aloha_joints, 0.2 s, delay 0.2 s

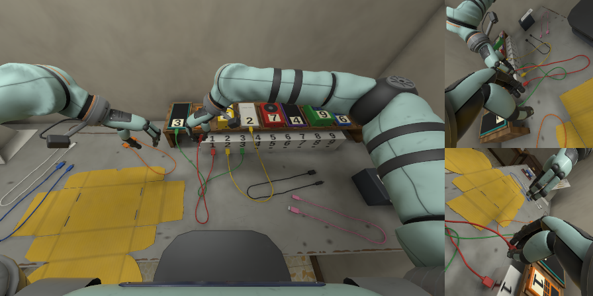R joints 91 37 -73 98 117 -62 2, 424 72 173, -1 -1 -100, -2 100 -1, 7, tips 13 29 105, 20 48 105, 6 48 104. L joints 71 95 -58 130 131 -59 -9, 371 209 213, 1 -1 -100, -31 95 -1, 29, tips 13 -19 104, 19 -60 105, 5 -60 106. Torso joints 266. Base. Head 0 48. Camera 123 3 534, 59 0 -81, 0 -100 0
[1.240, 1.653, -1.013, 2.270, 2.295, -1.031, -0.153, 0.35, 0.013, -0.019, 0.104, 0.019, -0.060, 0.105, 0.005, -0.060, 0.106, 1.592, 0.641, -1.278, 1.706, 2.046, -1.087, 0.033, 0.08, 0.013, 0.029, 0.105, 0.020, 0.048, 0.105, 0.006, 0.048, 0.104, 0.266, 0.000, 0.000, 0.000, -0.001, 0.839]

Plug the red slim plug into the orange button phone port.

[1.224, 1.711, -1.003, 2.272, 2.342, -1.039, -0.185, 0.36, 0.014, -0.018, 0.105, 0.019, -0.060, 0.105, 0.005, -0.060, 0.106, 1.596, 0.589, -1.280, 1.657, 2.025, -1.076, 0.028, 0.00, 0.013, 0.042, 0.101, 0.019, 0.041, 0.103, 0.005, 0.042, 0.102, 0.266, 0.000, 0.000, 0.000, -0.001, 0.838]
